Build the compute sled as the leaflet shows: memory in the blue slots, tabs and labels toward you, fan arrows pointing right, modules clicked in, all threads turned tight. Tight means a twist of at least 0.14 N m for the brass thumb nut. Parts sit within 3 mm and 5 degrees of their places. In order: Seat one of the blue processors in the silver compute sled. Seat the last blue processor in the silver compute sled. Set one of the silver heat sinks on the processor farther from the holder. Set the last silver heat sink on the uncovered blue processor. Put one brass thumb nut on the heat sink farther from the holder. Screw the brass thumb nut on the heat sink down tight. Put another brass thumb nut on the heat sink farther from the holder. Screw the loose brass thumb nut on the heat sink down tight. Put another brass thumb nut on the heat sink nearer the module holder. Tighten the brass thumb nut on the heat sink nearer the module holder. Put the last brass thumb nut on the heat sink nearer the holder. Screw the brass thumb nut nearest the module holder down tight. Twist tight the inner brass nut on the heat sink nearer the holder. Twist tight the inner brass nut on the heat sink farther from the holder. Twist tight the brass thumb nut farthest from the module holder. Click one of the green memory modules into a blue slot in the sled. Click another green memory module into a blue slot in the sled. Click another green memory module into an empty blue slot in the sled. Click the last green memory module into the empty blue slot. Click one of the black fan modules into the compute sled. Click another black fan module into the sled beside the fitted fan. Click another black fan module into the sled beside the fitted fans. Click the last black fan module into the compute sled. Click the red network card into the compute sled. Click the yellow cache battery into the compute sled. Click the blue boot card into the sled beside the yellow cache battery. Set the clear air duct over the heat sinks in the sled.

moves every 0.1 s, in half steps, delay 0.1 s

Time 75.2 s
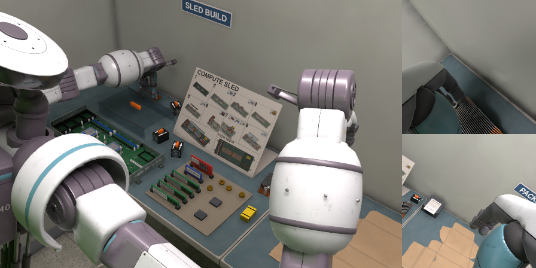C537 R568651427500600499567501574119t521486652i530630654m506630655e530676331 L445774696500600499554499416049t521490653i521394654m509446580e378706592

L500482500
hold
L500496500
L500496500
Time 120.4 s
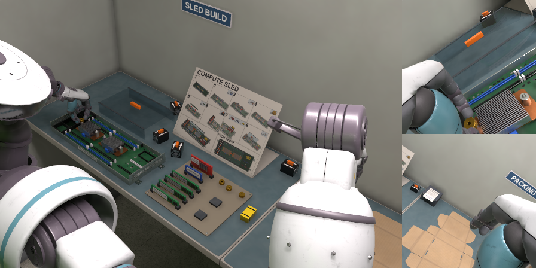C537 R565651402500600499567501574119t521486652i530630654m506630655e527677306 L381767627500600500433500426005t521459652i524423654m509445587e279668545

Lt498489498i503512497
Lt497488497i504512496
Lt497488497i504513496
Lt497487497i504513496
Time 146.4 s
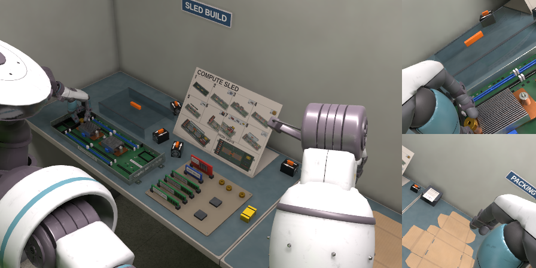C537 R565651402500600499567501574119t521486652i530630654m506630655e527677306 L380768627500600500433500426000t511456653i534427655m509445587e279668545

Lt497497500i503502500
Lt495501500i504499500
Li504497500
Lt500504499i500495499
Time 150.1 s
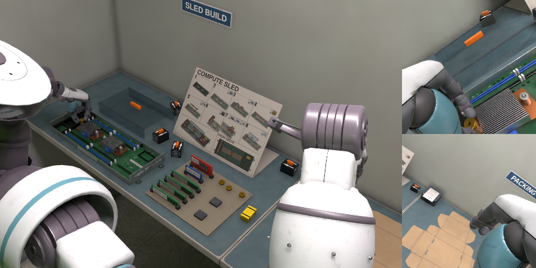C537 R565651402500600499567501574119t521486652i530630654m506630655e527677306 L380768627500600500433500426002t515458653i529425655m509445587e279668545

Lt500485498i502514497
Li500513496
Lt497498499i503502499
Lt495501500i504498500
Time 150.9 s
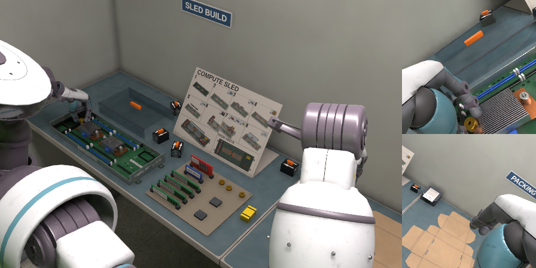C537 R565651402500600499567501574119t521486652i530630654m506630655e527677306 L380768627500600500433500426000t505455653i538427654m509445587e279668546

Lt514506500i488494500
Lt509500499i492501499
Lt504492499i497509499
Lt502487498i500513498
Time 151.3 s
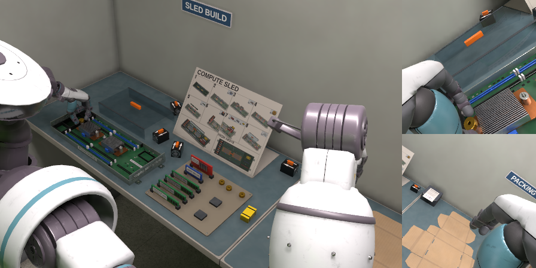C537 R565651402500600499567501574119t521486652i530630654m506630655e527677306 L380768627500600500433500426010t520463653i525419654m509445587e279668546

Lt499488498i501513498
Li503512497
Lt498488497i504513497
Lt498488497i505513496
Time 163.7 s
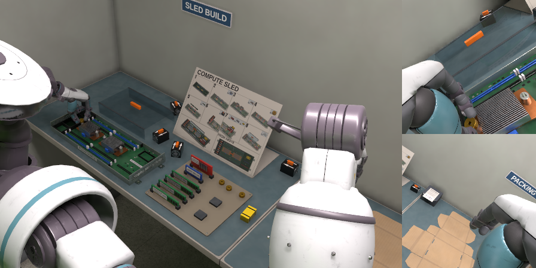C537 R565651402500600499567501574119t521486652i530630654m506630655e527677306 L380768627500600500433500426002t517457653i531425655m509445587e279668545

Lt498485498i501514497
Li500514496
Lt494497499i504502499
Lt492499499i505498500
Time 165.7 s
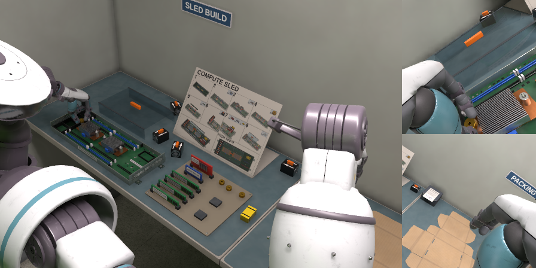C537 R565651402500600499567501574119t521486652i530630654m506630655e527677306 L380768627500600500433500426002t518458654i531425655m509445587e279668545

Li501514496
Lt491495498i503502500
Lt489498498i505496501
Lt491500499i505494501
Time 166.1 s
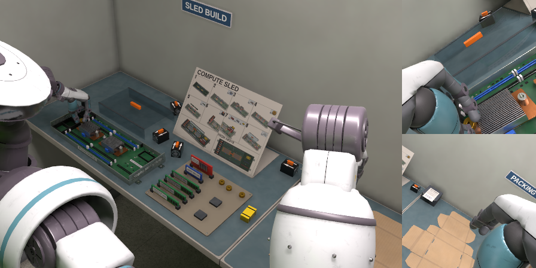C537 R565651401500600499567501574119t521486652i530630654m506630655e527677306 L380767626500600500433499426000t512455654i535434653m509445587e278668545

Lt498504500i501493501
Lt507507500i494492500
Lt513509500i488491500
Lt514507500i487493500
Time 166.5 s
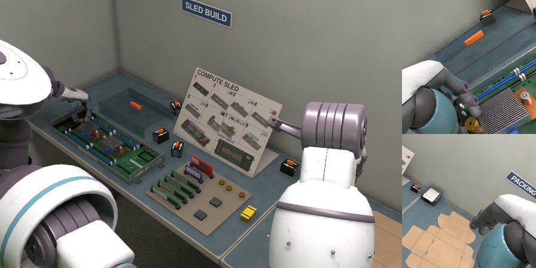C537 R565651402500600499567501574119t521486652i530630654m506630655e527677306 L380768628500600500433500426001t507457653i537425654m509445587e279668546

Lt510501500i492499500
L500500500t505493499i496507499
Lt503488498i500513498
Lt499488497i501514497
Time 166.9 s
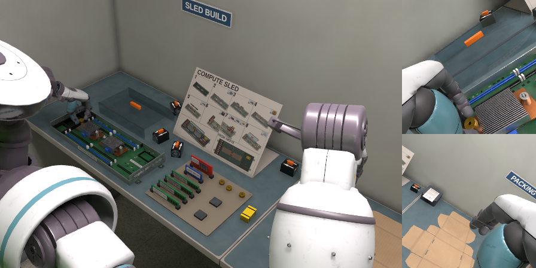C537 R565651402500600499567501574119t521486652i530630654m506630655e527677306 L380768627500600500433500426007t521461653i524421654m509445587e279668545

Lt499489497i502513497
Lt498489497i503512497
Lt498488497i504513496
Lt497487497i505513496
Lt496486497i505514496
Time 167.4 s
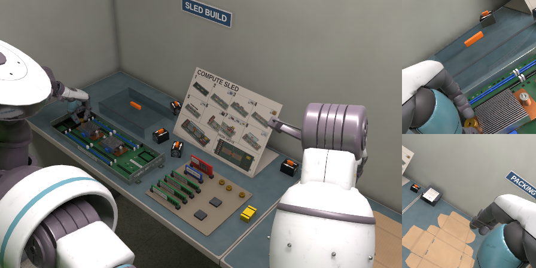C537 R565651402500600499567501574119t521486652i530630654m506630655e527677306 L381768627500600500433500426004t520459653i526423655m509445587e279668545

Lt496485498i504514497
Lt496485498i503514497
Lt496484497
Lt491495499i503502500
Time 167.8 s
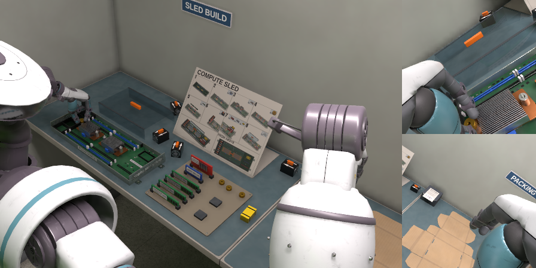C537 R565651402500600499567501574119t521486652i530630654m506630655e527677306 L381767627500600500433500426000t517457654i534428655m509445587e278668545

Lt489497498i504496501
Lt490499498i506495501
Lt496502499i503495500
Lt504507500i497493500
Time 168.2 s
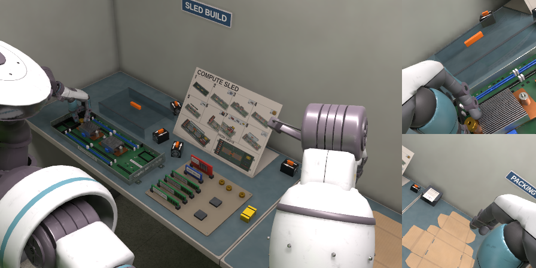C537 R565651402500600499567501574119t521486652i530630654m506630655e527677306 L380768627500600500433500426000t506454653i538429655m509445587e278668545

L501496498t511509500i490491500
Lt514508500i486492500
Lt511504500i489497500
Lt506497499i494504499
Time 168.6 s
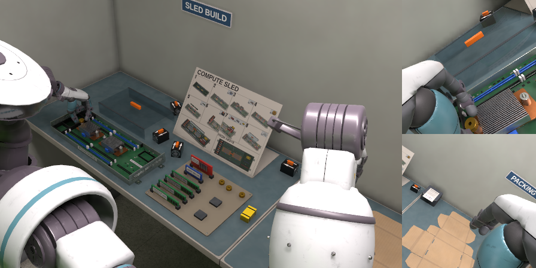C537 R565651402500600499567501574119t521486652i530630654m506630655e527677306 L380767627500600500433500426010t517463653i528419654m509445587e278668545

Lt504490498i499511498
Lt503486497i501514497
Lt499489498
Lt498489498i502512497
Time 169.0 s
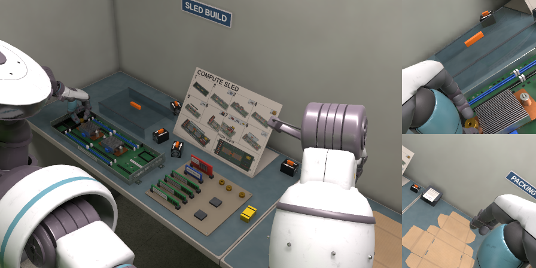C537 R565651402500600499567501574119t521486652i530630654m506630655e527677306 L381767627500600500433500426004t521459652i524423654m509445587e278668545

Li503512497
Lt497488497i504513497
Lt497487497i505513496
Lt496487497i505513496
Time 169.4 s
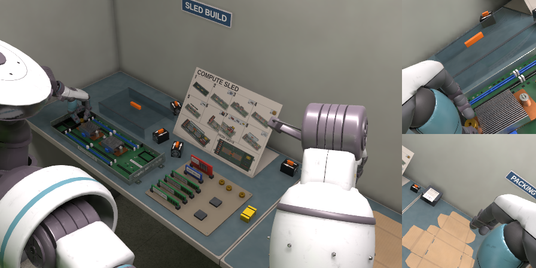C537 R565651402500600499567501574119t521486652i530630654m506630655e527677306 L381767627500600500433500426003t519458653i526424655m509445587e278668545

Lt496486497i504513496
L498504503t496486497i502512497
Lt496486497i500511497
Lt491498499i504496502
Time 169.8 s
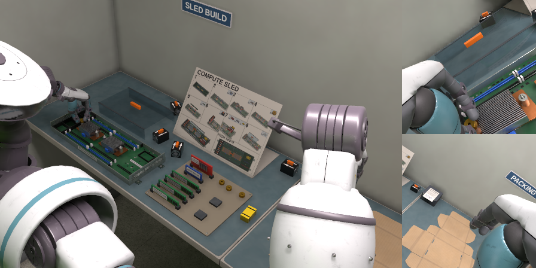C537 R565651402500600499567501574119t521486652i530630654m506630655e527677306 L381767626500600500433500426000t517456654i533432653m509445587e278668545

Lt489500499i506492502
Lt491502499
Lt499505500i500492501
Lt507507500i493493500
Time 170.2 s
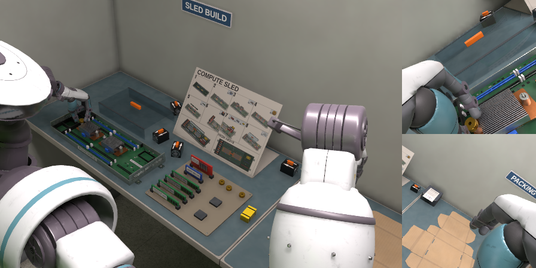C537 R565651402500600499567501574119t521486652i530630654m506630655e527677306 L380768627500600500433499426000t506455653i538428654m509445587e278668545

Lt513507500i488493500
Lt513506500i488495500
Lt508500499i492501499
Lt504492498i497508498
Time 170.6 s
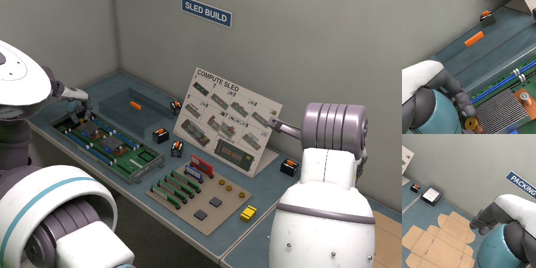C537 R565651402500600499567501574119t521486652i530630654m506630655e527677306 L380767627500600500433500426011t519463653i526419654m509445587e278668545

Lt502487498i500513498
Lt499488498i502513498
hold
Li503512497
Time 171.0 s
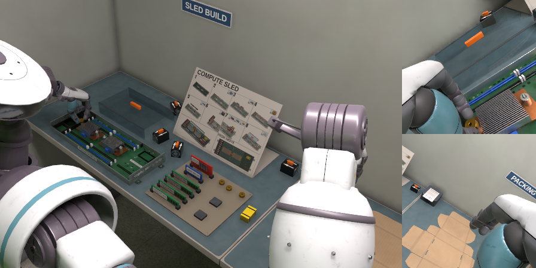C537 R565651402500600499567501574119t521486652i530630654m506630655e527677306 L381767627500600500433500426004t521459653i524423655m509445587e278668545

Lt499489497
Lt498489497i503512496
Li503512496
Lt497488497
Li502511497
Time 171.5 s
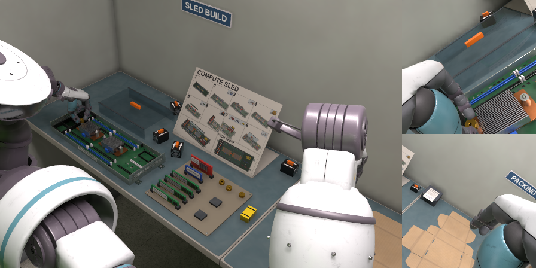C537 R565651402500600499567501574119t521486652i530630654m506630655e527677306 L381767627500600500433500426003t520458653i527425654m509445587e278668545

Li502511497
Lt496500500i502500500
Lt495503500i502497500
Lt494504500i502495500
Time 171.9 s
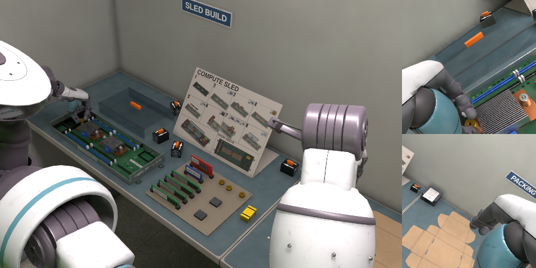C537 R565651402500600499567501574119t521486652i530630654m506630655e527677306 L381767627500600500433500426002t518458653i530426654m509445587e278668545

Lt498504500i501496500
Lt502503500i497497500
Lt506503500i495498500
Lt507502500i494498500
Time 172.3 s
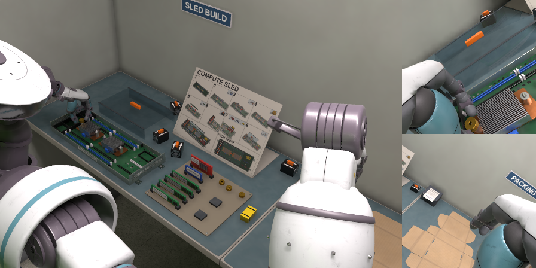C537 R565651402500600499567501574119t521486652i530630654m506630655e527677306 L380768627500600500433500426009t514462653i530420654m509445587e278668545

Lt505499500i496501500
Lt503493499i498506499
Lt502488498i500512498
Lt502487497i501513497
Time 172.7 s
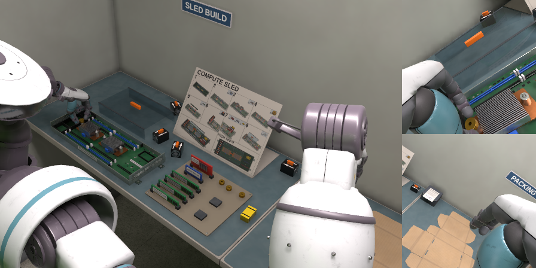C537 R565651402500600499567501574119t521486652i530630654m506630655e527677306 L380767627500600500433500426008t521462653i524421654m509445587e278668545

Lt499489497i502513497
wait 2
Lt499489497
Li502512497
hold
Lt499489497i503512496
Lt498489497
hold
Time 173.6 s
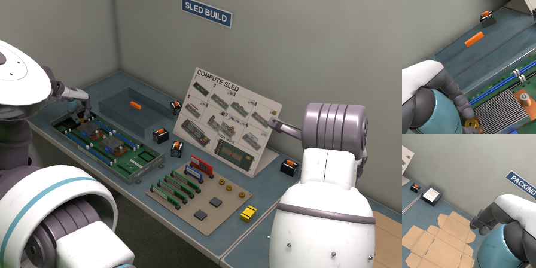C537 R565651402500600499567501574119t521486652i530630654m506630655e527677306 L381767627500600500433500426004t520459653i525423655m509445587e278668545

Lt500493498i500507498
Lt499500499i501500499
Lt498505500i501495500
hold
Lt500504500i499497500
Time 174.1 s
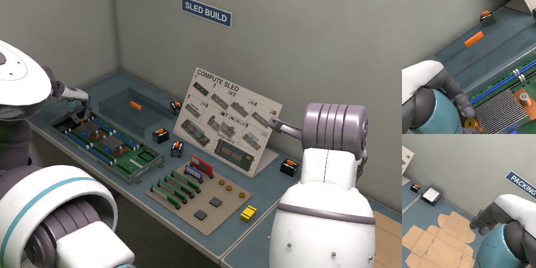C537 R565651402500600499567501574119t521486652i530630654m506630655e527677306 L380767627500600500433500426006t519460652i527422654m509445587e278668545

Li497499500
Lt503501500i497499500
Lt500499500i501500500
Lt501500500i499500500m500500503
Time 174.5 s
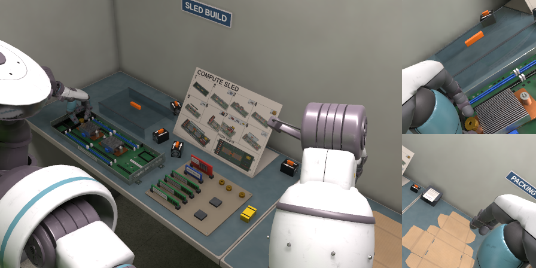C537 R565651402500600499567501574119t521486652i530630654m506630655e527677306 L380767627500600500433500426011t520464653i525419654m509445587e278668545

Lt502501501i498500501m500500506
Lt502501501
L500496500
L500488500
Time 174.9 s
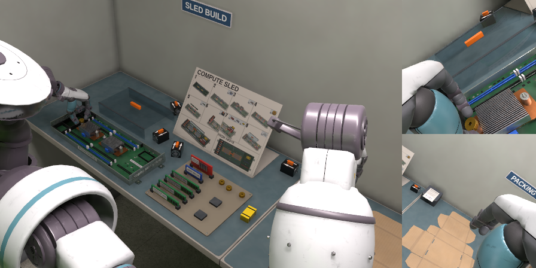C537 R565651402500600499567501574119t521486652i530630654m506630655e527677306 L380767627500600500433500426012t521465653i523418655m509445593e278668545

L500476500
L500462500
L500460500
L500470500
